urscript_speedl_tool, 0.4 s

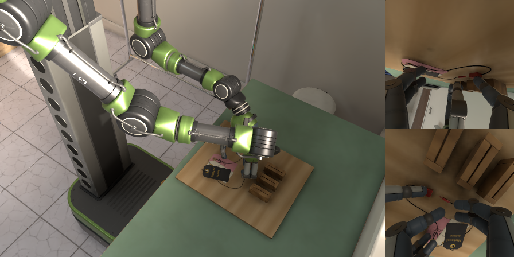R 190 1017 653, -5 100 -6, 0 -6 -100, 14, tips 0 -16 130, 12 15 131, -12 15 131. L 174 1013 704, -11 66 -74, 99 8 -7, 90, tips 0 54 145, 12 -53 147, -12 -53 147. Base. Camera 1865, 1 78 63, 100 -1 0

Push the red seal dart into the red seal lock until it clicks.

speedl(in_tool([0.004, -0.002, 0.032, 0.11, 0.08, 0.17]), a=5) # right
rq_move(227) # right
set_thumb([0.000, 0.000, 0.000]) # right
set_index([0.000, 0.000, 0.000]) # right
set_middle([0.000, 0.000, 0.000]) # right
speedl(in_tool([0.000, 0.000, 0.000, 0.00, 0.00, 0.00]), a=5) # left
rq_move(76) # left
set_thumb([0.000, 0.000, 0.000]) # left
set_index([0.000, 0.000, 0.000]) # left
set_middle([0.000, 0.000, 0.000]) # left
set_base([0.000, 0.000, 0.000])
